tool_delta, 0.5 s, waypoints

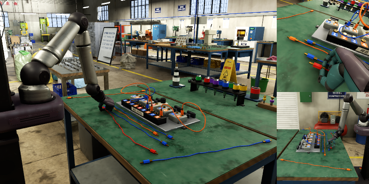R -207 505 1346, -22 92 34, 83 -1 55, 0, tips 17 35 106, 19 55 108, 6 44 64, -10 42 57, -22 41 52. Base. Camera 510, 0 27 96, 100 0 0

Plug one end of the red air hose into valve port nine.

R505500488t500504498i501497498m500500501r500500500l500500500 B500500500
